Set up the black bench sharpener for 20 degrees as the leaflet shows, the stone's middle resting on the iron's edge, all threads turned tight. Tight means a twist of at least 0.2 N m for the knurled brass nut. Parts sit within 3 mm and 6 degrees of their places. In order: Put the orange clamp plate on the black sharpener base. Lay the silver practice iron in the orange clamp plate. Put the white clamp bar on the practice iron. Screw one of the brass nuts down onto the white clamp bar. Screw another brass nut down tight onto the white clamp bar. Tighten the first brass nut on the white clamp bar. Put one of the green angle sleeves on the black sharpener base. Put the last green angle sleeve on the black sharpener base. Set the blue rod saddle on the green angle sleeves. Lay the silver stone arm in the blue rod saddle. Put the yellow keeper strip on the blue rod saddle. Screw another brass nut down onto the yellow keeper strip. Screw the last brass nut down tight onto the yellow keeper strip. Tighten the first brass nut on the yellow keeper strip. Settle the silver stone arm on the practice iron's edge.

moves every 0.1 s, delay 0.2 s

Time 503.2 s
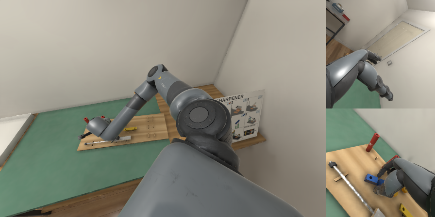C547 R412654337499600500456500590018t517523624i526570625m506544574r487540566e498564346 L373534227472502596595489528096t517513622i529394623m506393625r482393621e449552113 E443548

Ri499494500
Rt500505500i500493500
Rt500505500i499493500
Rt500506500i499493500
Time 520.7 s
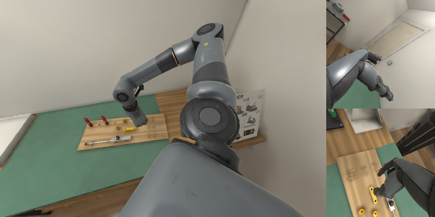C547 R464624337470587540562550439023t517520624i526574625m506543574r487540567e534532349 L373534227472502596595489528096t517513622i529394623m506393625r482393621e449552113 E443548

R466511486493509487500
R467511487494510487500
R468511487495510487500
R468511487496509487500
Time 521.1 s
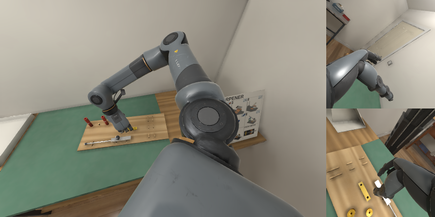C547 R449629330493595532559530425023t517520624i526574625m506543574r487540567e509538349 L373534227472502596595489528096t517513622i529394623m506393625r482393621e449552113 E443548

R470512488496508488500
R474515490497507489500
R481515493498506492500
R490513496499503496500
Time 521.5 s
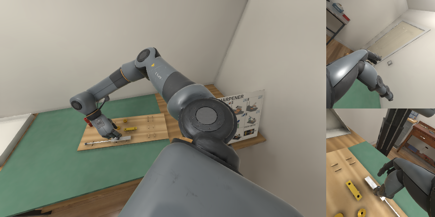C547 R436634324517596524552512415023t517520624i526574625m506543574r487540567e488549343 L373534227472502596595489528096t517513622i529394623m506393625r482393621e449552113 E443548

R496510498500501499500
R499506500
R499503501
R499501500500500500500
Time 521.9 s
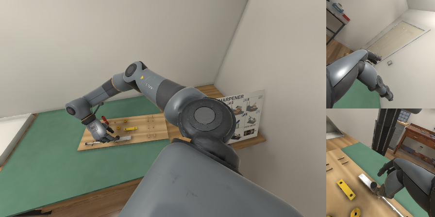C547 R431640321527594521548506412023t517520624i526574625m506543574r487540567e479557336 L373534227472502596595489528096t517513622i529394623m506393625r482393621e449552113 E443548

hold
R500500500
hold
hold
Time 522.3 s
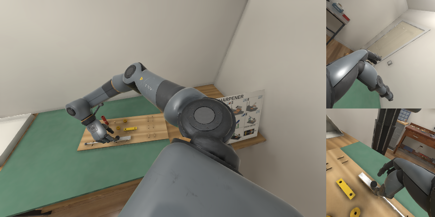C547 R430641321526594521548506412023t517520624i526574625m506543574r487540567e479557336 L373534227472502596595489528096t517513622i529394623m506393625r482393621e449552113 E443548

R501506500501500500500
R502512500
R504514501
R504514503
R503511503
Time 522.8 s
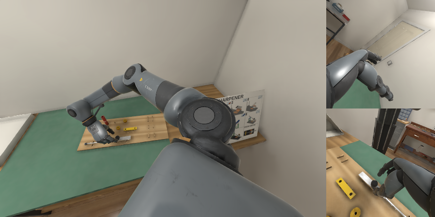C547 R430643321526594522548507412023t517520624i526574625m506543574r487540567e478559336 L373534227472502596595489528096t517513622i529394623m506393625r482393621e449552113 E443548

R502507502
R502504500
R501502500
hold
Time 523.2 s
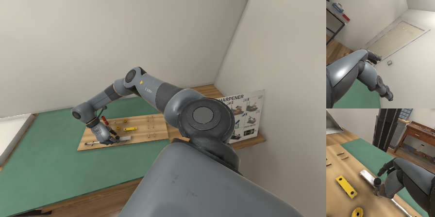C547 R432648322526594522548507412023t517520624i526574625m506543574r487540567e479561335 L373534227472502596595489528096t517513622i529394623m506393625r482393621e449552113 E443548

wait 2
Rt500505500i499493500
hold
Rt500505500i499493500
Rt500505500i499493500
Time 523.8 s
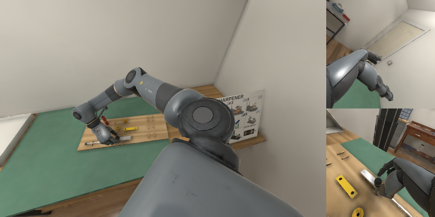C547 R432649322526594522548507412021t517520624i526572625m506543574r487540567e479562335 L373534227472502596595489528096t517513622i529394623m506393625r482393621e449552113 E443548

Rt500504500i499493500
Rt500504500i499493500
Rt500501500i500496499
Rt501508498i499491497m500500499r500500499
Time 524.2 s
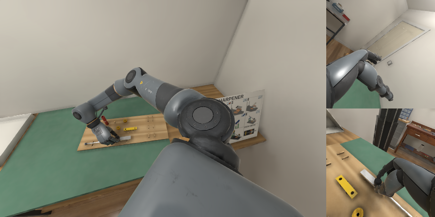C547 R432649322526594522548507412011t517526624i525563626m506543574r487540567e479562335 L373534227472502596595489528096t517513622i529394623m506393625r482393621e449552113 E443548

Rt502515496i499485494m500500497r500500497
Rt502520494i498482492
Rm500500497r500500497
Rt503520494i498481492m500500497r500500497
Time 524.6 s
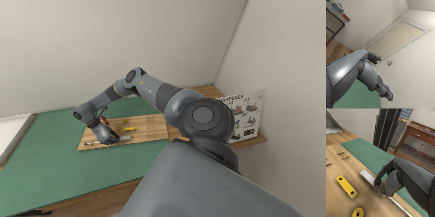C547 R432649322526594522548507412009t516527624i525561625m506543573r487540565e479562335 L373534227472502596595489528096t517513622i529394623m506393625r482393621e449552113 E443548

Rm500500497r500500497
Rm500500497r500500497
hold
R500499500m500500497r500501497
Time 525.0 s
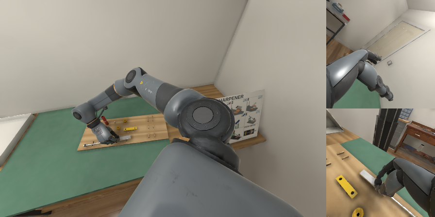C547 R432649322526594522548507412008t515528623i525561625m506543569r487540561e479562335 L373534227472502596595489528096t517513622i529394623m506393625r482393621e449552113 E443548

R500498500
R500492500
R501484500500500501500t505519495m500501498r500501499
R506476502499500503500
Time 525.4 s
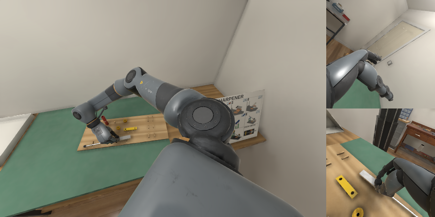C547 R432648322526594522548507412008t514528623i525561625m506544566r487541558e479561335 L373534227472502596595489528096t517513622i529394623m506393625r482393621e449552113 E443548

R512468505497500505500
R520466509494499509500
R528471513492499513500t506520494m500501499r500501499e550474524
R532477515491500515500e557477521
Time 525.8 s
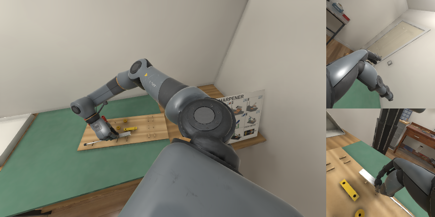C547 R434638323522595520548507412008t514528623i525561625m506544564r487542557e485554341 L373534227472502596595489528096t517513622i529394623m506393625r482393621e449552113 E443548

R533481515490500515500
R533484515490499515500
R533485515491499516500
R533485515491499516500
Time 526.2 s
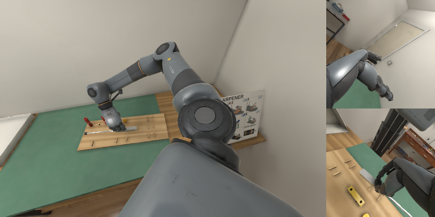C547 R446628329501600507547506412009t515528624i525561625m506545563r486543556e509544350 L373534227472502596595489528096t517513622i529394623m506393625r482393621e449552113 E443548

R533484516490499515500
R533485516490499515500
R532485515491499516500
R534485516492499516500
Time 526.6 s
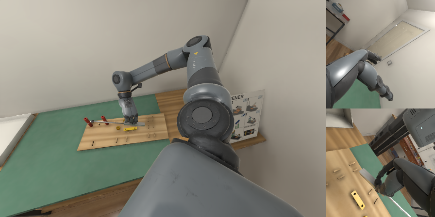C547 R460621336477597493547505412009t515528624i525561625m506545563r486543556e535539350 L373534227472502596595489528096t517513622i529394623m506393625r482393621e449552113 E443548

R539485519494499515500
R543486521497500512500
R546488522502501508500
R546490523507502504500
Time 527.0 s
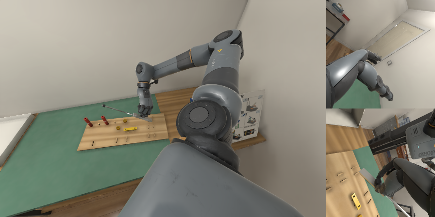C547 R475614343455587481547506412009t516528624i525561625m506545563r486543556e554534343 L373534227472502596595489528096t517513622i529394623m506393625r482393621e449552113 E443548

R546492524511502500500
R545494523513503498500
R544494523514503498500e522490473
R545494523514503497500e520492473
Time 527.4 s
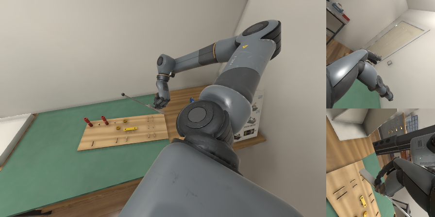C547 R495609354448585490545517412009t516528624i525561625m506545563r486543556e568527332 L373534227472502596595489528096t517513622i529394623m506393625r482393621e449552113 E443548

R545495524514504497500e517492474
R546495524514504497500
R545494523514503498500t506520494i498481493
R545494523514503497500
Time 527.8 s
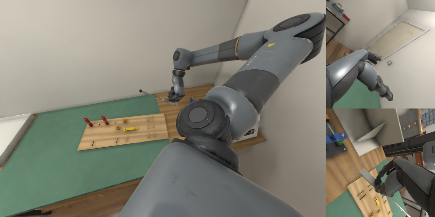C547 R515607366451586512541534415009t516528624i525561625m506545563r486543556e577522320 L373534227472502596595489528096t517513622i529394623m506393625r482393621e449552113 E443548

R545494522512503497500
R546494521510503496500
R547493520506502494500e504499490
R548491518502502492500
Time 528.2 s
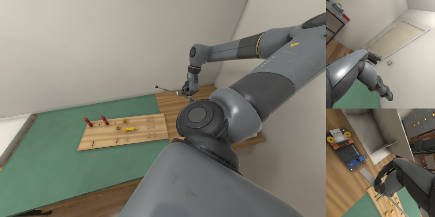C547 R536605377455584531539550422009t517528624i525561625m506545563r486543556e582519310 L373534227472502596595489528096t517513622i529394623m506393625r482393621e449552113 E443548

R548490515498501491500
R549489513495501489500
R548489511492501488500
R548490510491501488500
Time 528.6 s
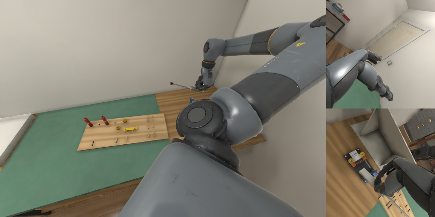C547 R557601386465587536542548423009t517528624i525561625m506545563r486543556e582518308 L373534227472502596595489528096t517513622i529394623m506393625r482393621e449552113 E443548

R549494510490500488500
R545507509491500488500
R536524508492501490500
R524539506495501493500
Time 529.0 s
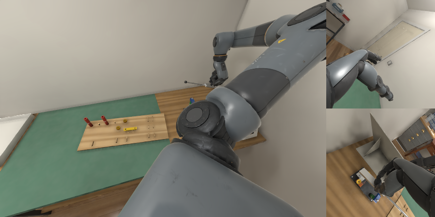C547 R580597390482595524549530418009t517528624i525561625m506545563r486543556e577518316 L373534227472502596595489528096t517513622i529394623m506393625r482393621e449552113 E443548

R511547503498500497500
R503546500
R500540499
R499530499
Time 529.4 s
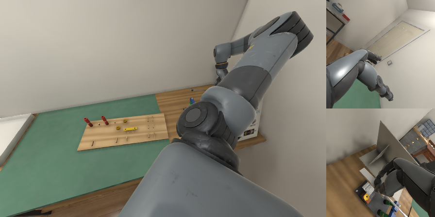C547 R591612393492598516551518416009t517528624i525561625m506545563r486543556e572524327 L373534227472502596595489528096t517513622i529394623m506393625r482393621e449552113 E443548

R500519499
R500511499
R500506500
R500503500
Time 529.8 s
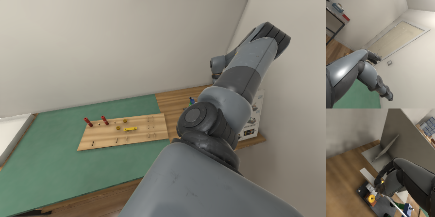C547 R592626392492598516551518416009t517528624i525561625m506545563r486543556e569529332 L373534227472502596595489528096t517513622i529394623m506393625r482393621e449552113 E443548

hold
hold
hold
hold
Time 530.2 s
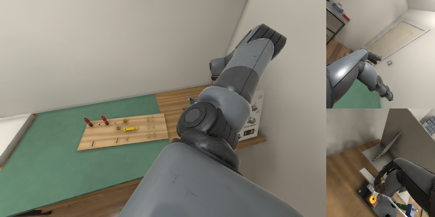C547 R592629393492598516551518416009t517528624i525561625m506545563r486543556e568530333 L373534227472502596595489528096t517513622i529394623m506393625r482393621e449552113 E443548

hold
R501503499498499502500
R503506499496498504500
R504508499495497506500
R504508500496497506500
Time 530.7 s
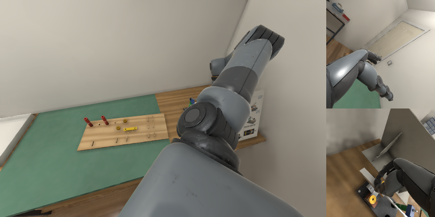C547 R592630392490599514551517416009t517528624i525561625m506545563r486543556e568530334 L373534227472502596595489528096t517513622i529394623m506393625r482393621e449552113 E443548

R503508500498497504500
R502507500499498502500t503520494
R501505499
R500503500500500501500
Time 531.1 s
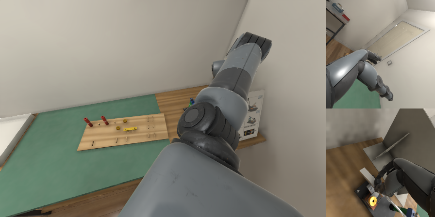C547 R593633392483598508554516417009t517528624i525561625m506545563r486543556e565534337 L373534227472502596595489528096t517513622i529394623m506393625r482393621e449552113 E443548

hold
hold
hold
R500500499499500500500
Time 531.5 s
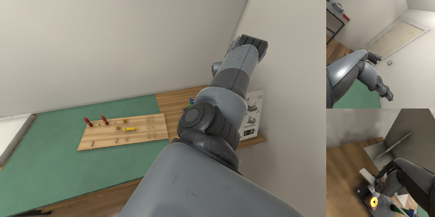C547 R593635392482598507554516417009t516528624i525561625m506545563r486543556e564536338 L373534227472502596595489528096t517513622i529394623m506393625r482393621e449552113 E443548

R499501499
R499503500499501501500
R499503500499501501500
R499503499
R499504499499500500500
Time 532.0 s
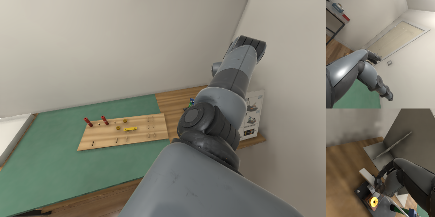C547 R593636392481598506553516417009t516528624i525561625m506545563r486543556e564537339 L373534227472502596595489528096t517513622i529394623m506393625r482393621e449552113 E443548

R498504499
R498503499
R498503500
R499504500
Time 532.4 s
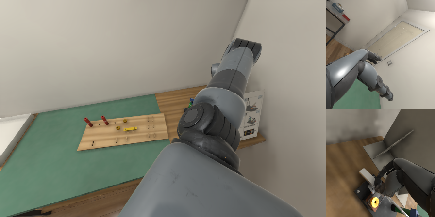C547 R592637392481598505553514417009t516528624i525561625m506545563r486543556e563538340 L373534227472502596595489528096t517513622i529394623m506393625r482393621e449552113 E443548

R499504499
R498504499
R500499500
hold
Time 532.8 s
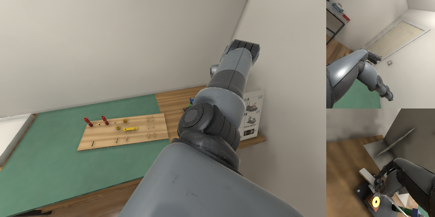C547 R592639392481598505553514416009t516528624i525561625m506545563r486543556e563539340 L373534227472502596595489528096t517513622i529394623m506393625r482393621e449552113 E443548

hold
R500500500
hold
hold
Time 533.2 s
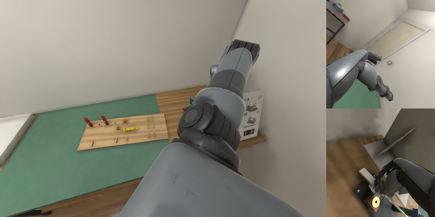C547 R592639392481598505553514416009t516528624i525561625m506545563r486543556e563539340 L373534227472502596595489528096t517513622i529394623m506393625r482393621e449552113 E443548

Rt504518495i498483494
Rt502508498i499492498
Rt500499500i500500499
Ri500501500
Rt500498500i500501500
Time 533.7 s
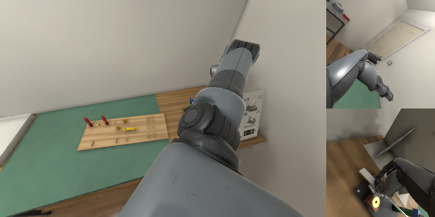C547 R592639392481598505553514417010t516527624i525562626m506545563r486543556e563539340 L373534227472502596595489528096t517513622i529394623m506393625r482393621e449552113 E443548

Rt500498500i500502500
Rt500496500i500503500
Rt501492500i501511499m500499505r500498504
Rt501494500m500498507r500497506
Rt501497500i501506500m500498507r500498508
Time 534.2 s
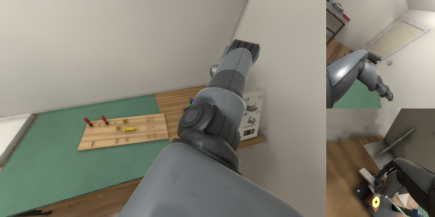C547 R592639392481598505553515417016t516523624i525565626m506545563r486543556e563539340 L373534227472502596595489528096t517513622i529394623m506393625r482393621e449552113 E443548

Rm500500506
Rm500500505r500500504
hold
hold
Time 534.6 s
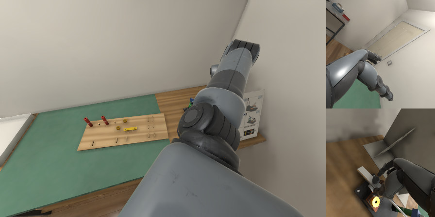C547 R592639392481598505553515417023t517519624i526573625m506544572r487540565e563539340 L373534227472502596595489528096t517513622i529394623m506393625r482393621e449552113 E443548

R500499500r500500501
R500497500
R500496500
R500491500
R500483500
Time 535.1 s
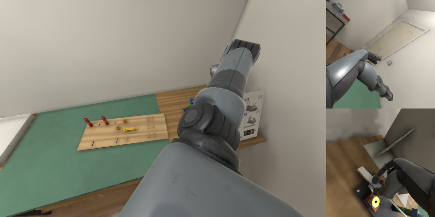C547 R592639392481598505553515417023t517519624i526573625m506543575r487540566e563539340 L373534227472502596595489528096t517513622i529394623m506393625r482393621e449552113 E443548

R500472499
R499464499
R495458498501501499500
R489454496503502498500
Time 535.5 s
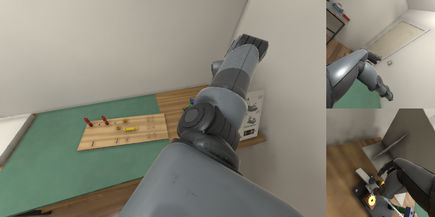C547 R592631392481598505553515417023t517519624i526573625m506543575r487540567e565534337 L373534227472502596595489528096t517513622i529394623m506393625r482393621e449552113 E443548

R477461491507504496500
R464475487511505494500
R455489485514506493500
R453500484515507493500
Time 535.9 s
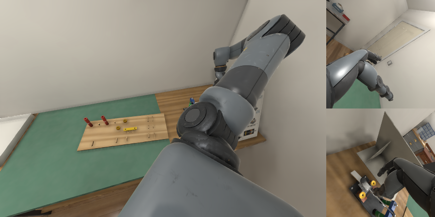C547 R587613390485598512551518416023t517519624i526573625m506543575r487540567e572523326 L373534227472502596595489528096t517513622i529394623m506393625r482393621e449552113 E443548

R453506484515507494500
R454507484515507494500
R453507483514507496500
R451506482513507498500
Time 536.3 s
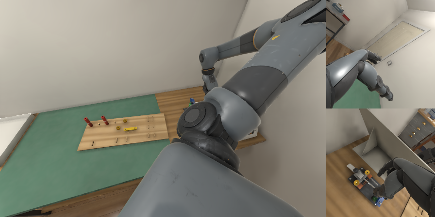C547 R567611384497593536546533417023t517519624i526573625m506543575r487540567e575515316 L373534227472502596595489528096t517513622i529394623m506393625r482393621e449552113 E443548

R450505482510507500500
R449504483507506504500
R450503484504504508500
R451501484501503510500
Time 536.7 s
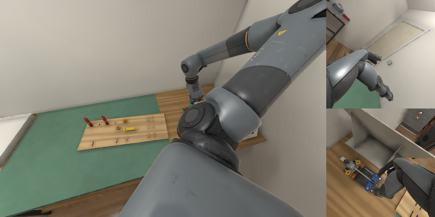C547 R546613377506584554539548421023t517519624i526573625m506543575r487540567e574512315 L373534227472502596595489528096t517513622i529394623m506393625r482393621e449552113 E443548

R451500484499503512500
R451500485498502513500
R451500485497502513500
R451500485497502513500
